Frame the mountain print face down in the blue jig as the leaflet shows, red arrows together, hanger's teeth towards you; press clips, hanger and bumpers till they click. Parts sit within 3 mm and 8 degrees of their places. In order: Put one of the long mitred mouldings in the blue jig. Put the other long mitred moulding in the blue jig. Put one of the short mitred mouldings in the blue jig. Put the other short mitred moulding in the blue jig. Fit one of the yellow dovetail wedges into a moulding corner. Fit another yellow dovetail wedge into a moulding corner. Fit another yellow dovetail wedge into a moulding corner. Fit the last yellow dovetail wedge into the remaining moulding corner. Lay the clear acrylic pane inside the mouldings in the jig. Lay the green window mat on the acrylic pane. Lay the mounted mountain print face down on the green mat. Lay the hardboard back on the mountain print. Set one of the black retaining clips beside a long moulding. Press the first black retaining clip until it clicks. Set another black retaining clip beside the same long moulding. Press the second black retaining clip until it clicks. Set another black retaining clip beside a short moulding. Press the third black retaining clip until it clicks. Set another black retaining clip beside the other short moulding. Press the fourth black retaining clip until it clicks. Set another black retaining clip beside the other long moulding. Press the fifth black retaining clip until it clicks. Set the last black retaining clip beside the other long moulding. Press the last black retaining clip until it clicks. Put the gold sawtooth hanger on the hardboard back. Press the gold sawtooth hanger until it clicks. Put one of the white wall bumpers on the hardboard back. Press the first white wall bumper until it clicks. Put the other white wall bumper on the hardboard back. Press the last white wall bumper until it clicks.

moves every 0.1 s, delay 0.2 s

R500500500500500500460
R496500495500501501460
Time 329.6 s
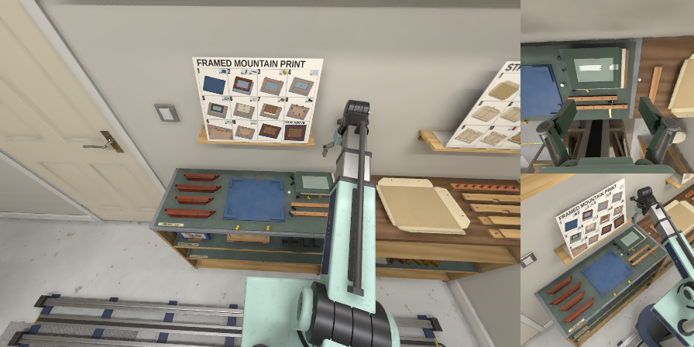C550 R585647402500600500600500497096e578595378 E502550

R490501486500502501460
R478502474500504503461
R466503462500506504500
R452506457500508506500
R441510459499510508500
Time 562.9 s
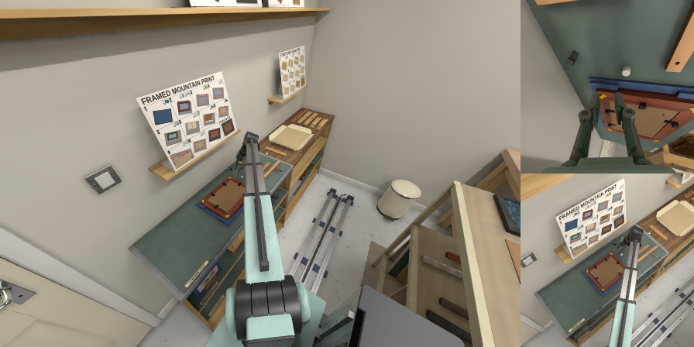C542 R460689473456588484570522433024e487638460 E444542

R478517533483525501500
R483514525488517501500
R489510516492511500500
R494505508496506500500
R497502503
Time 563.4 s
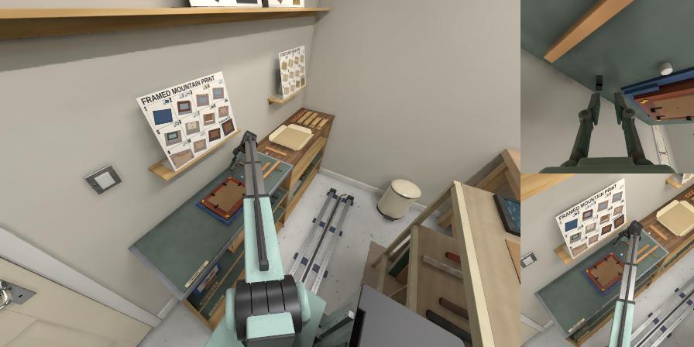C542 R451696487447583480539502408024e484646475 E444542

hold
hold
hold
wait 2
R500506500
R500511501
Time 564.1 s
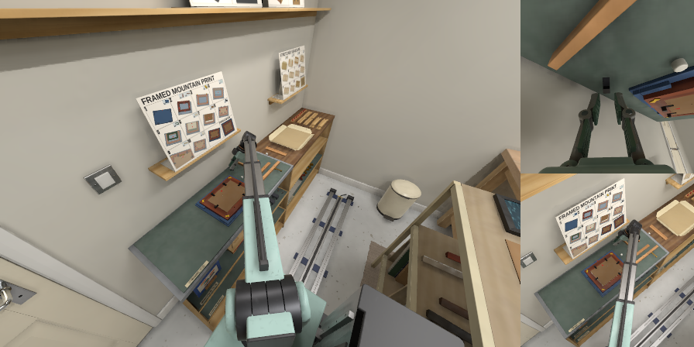C542 R450696489447582480535500406024e483647475 E444542

R500514501
R500511501
R500507500
hold
hold
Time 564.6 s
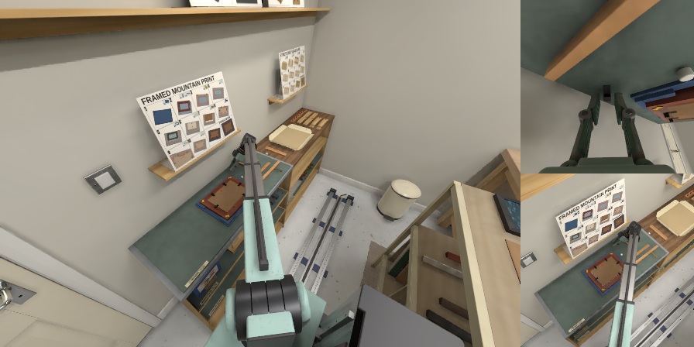C542 R450701489447582480535500406024e483651476 E444542

hold
R500500500500500500476
hold
hold
hold
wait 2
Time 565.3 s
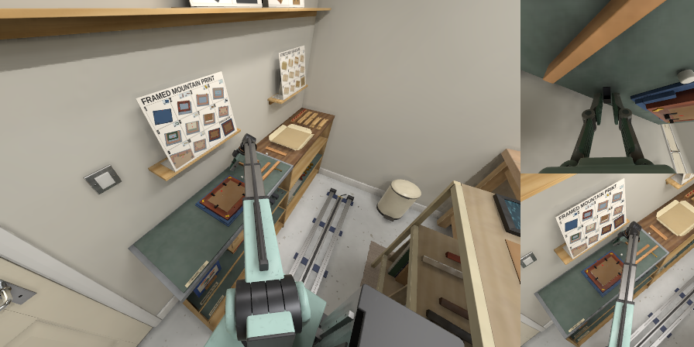C542 R450701489447582480535500406011e483651476 E444542

R500499500
R500491499501499501500
R501482496503498502500
R502475486512492506500
R503472474521485510500
R504475460528476511500
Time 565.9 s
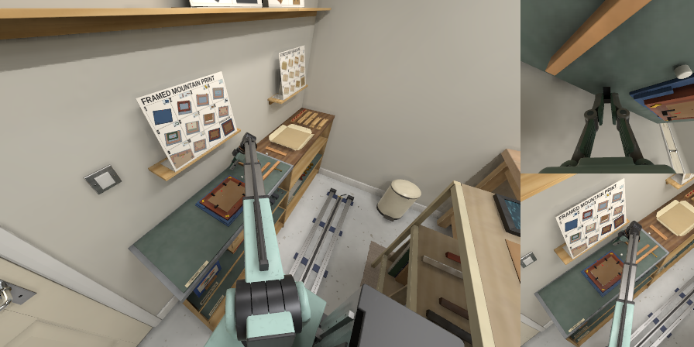C542 R451696488445582482538505408011e484647473 E444542

R506479450531470508500
R507487444531466501500
R508492440529464494500
R508496438528462490500
R509497437527461488500
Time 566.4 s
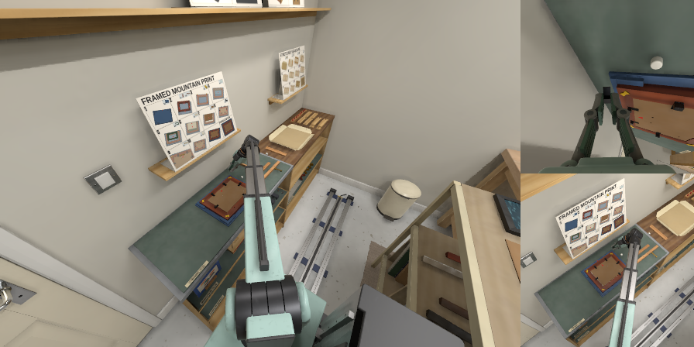C542 R453688467444583493570542442011e487639447 E444542

R509497438525460488500
R509497438523459487500
R509498439521458486500
R509498439519457486500
R509499440516457485500
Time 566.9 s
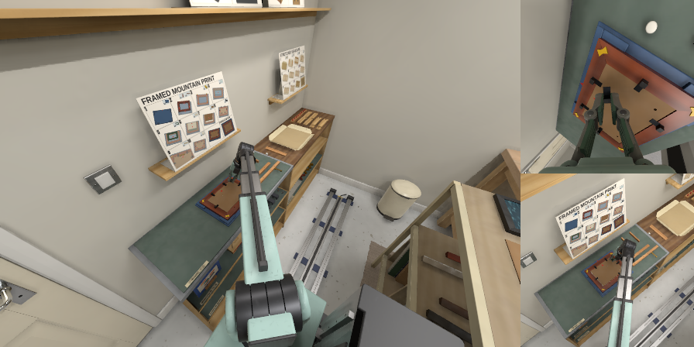C542 R457687441463593498592537507011e482633417 E444542

R509500441513457484500
R508504444508458481500
R508508448503461479500
R507511458498467479500
R506511467496474481500
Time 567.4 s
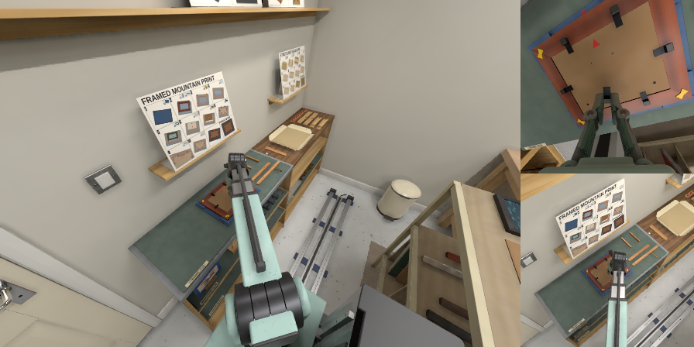C542 R461688416488599499574510566011e474630393 E444542

R504509478495483485500
R503506486496489490500
hold
R501502497
R500501499500499499500
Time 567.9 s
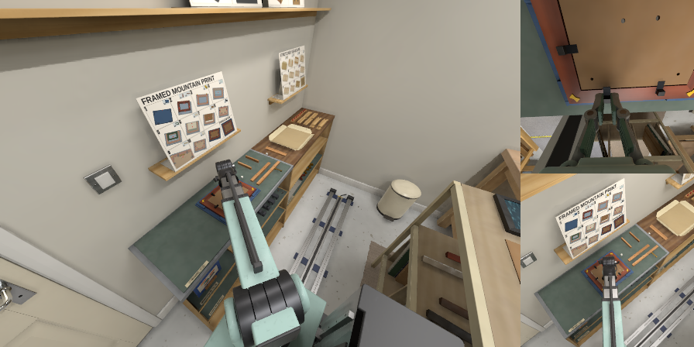C542 R463691407509599494555500583011e466633387 E444542

hold
hold
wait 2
R502502499
R503505498
R503508498
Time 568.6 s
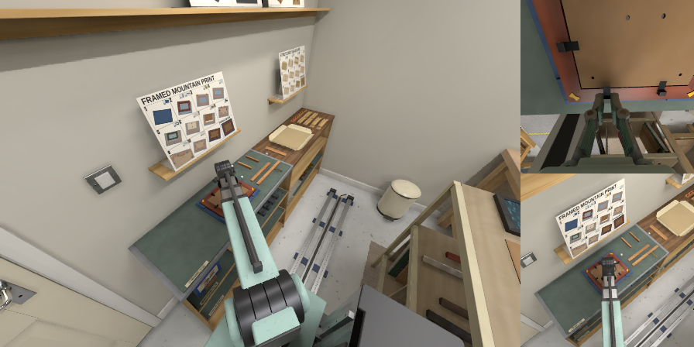C542 R463692406510599494555500584011e466634386 E444542

R502509499
R501509500
R500508500
hold
hold
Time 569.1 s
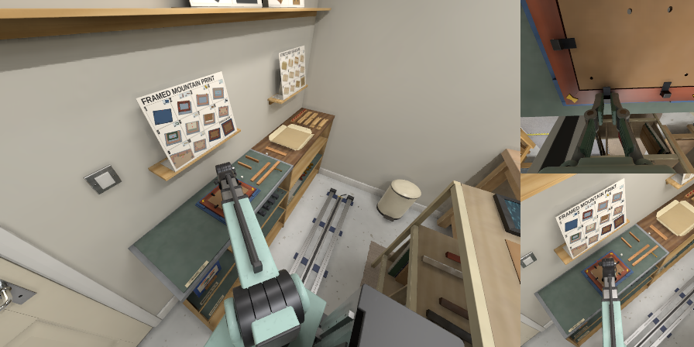C542 R464695406510599494555500584011e466636386 E444542

R500501500
hold
hold
R500500500500500500510
R500500500500500500509
hold
